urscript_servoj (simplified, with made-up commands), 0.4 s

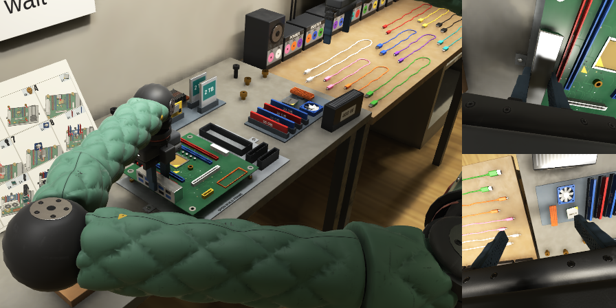R joints 109 78 -94 105 -83 102 -152, 672 -569 233, 0 0 -100, 0 100 0, 110. L joints 99 41 -102 108 -86 81 -118, 746 136 61, 0 -1 -100, -6 -100 1, 27. Torso joints 618. Camera 50 830 823, 47 -67 -57, -80 -60 3
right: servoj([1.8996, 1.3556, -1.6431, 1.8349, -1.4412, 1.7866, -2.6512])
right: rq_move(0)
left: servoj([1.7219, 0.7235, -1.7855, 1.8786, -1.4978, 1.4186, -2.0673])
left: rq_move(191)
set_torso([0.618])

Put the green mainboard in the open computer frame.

left: servoj([1.7177, 0.7274, -1.7827, 1.8824, -1.4977, 1.4118, -2.0668])
left: rq_move(254)
